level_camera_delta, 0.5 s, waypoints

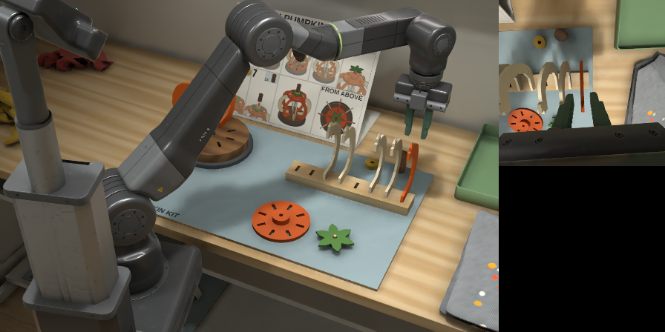R 348 935 1329, -3 100 -4, 91 1 -42, 24. Camera 1137, -1 61 79, 100 2 0

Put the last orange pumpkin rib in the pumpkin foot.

R501507500500505499500
